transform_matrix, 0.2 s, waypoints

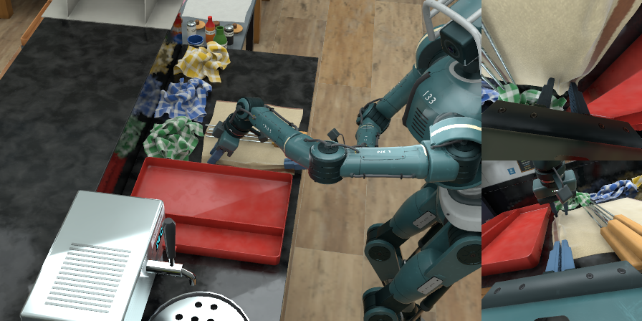R 458 76 25, 98 1 -20, 1 -100 1, 2. L 670 73 17, 49 1 -87, 0 100 0, 29. Base. Camera 372 1545 1359, 11 -73 -67, -99 -16 1
right matrix: 0.204 0.010 0.979 0.458 0.013 -1.000 0.008 0.076 0.979 0.011 -0.204 0.025; gripper: 0.002
left matrix: -0.874 -0.004 0.486 0.670 -0.001 1.000 0.005 0.073 -0.486 0.004 -0.874 0.017; gripper: 0.029
base: 0.000 0.000 0.000

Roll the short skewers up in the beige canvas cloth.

right matrix: 0.206 0.010 0.978 0.458 0.012 -1.000 0.008 0.076 0.978 0.010 -0.207 0.025; gripper: 0.004
left matrix: -0.877 -0.004 0.480 0.670 -0.004 1.000 0.000 0.070 -0.480 -0.002 -0.877 0.015; gripper: 0.026
